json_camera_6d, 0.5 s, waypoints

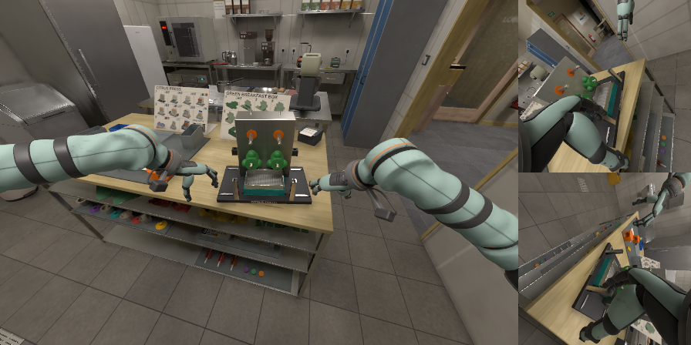R 198 59 479, 33 41 85, -91 -12 40, 69, tips 12 -1 105, 18 80 106, 3 80 105. L -161 51 490, 1 78 63, -73 43 -53, 68, tips 13 1 104, 18 -80 105, 4 -80 105. Base. Camera 548, 0 -78 -63
{"right": {"position": [0.198, 0.059, 0.479], "rotation": [-0.266, 0.906, -0.329, -0.907, -0.119, 0.405], "gripper": 0.069, "thumb": [0.012, -0.001, 0.105], "index": [0.018, 0.080, 0.106], "middle": [0.003, 0.080, 0.105]}, "left": {"position": [-0.161, 0.051, 0.490], "rotation": [0.682, 0.456, -0.571, -0.731, 0.435, -0.526], "gripper": 0.068, "thumb": [0.013, 0.001, 0.104], "index": [0.018, -0.080, 0.105], "middle": [0.004, -0.080, 0.105]}, "base": [0.000, 0.000, 0.000]}

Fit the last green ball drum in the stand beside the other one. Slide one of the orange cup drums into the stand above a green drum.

{"right": {"position": [0.200, 0.059, 0.478], "rotation": [-0.264, 0.907, -0.327, -0.907, -0.118, 0.405], "gripper": 0.069, "thumb": [0.013, -0.002, 0.104], "index": [0.018, 0.080, 0.106], "middle": [0.003, 0.080, 0.105]}, "left": {"position": [-0.158, 0.051, 0.489], "rotation": [0.682, 0.456, -0.571, -0.731, 0.435, -0.525], "gripper": 0.069, "thumb": [0.013, 0.002, 0.104], "index": [0.018, -0.080, 0.105], "middle": [0.004, -0.081, 0.105]}, "base": [0.016, 0.032, -0.012]}
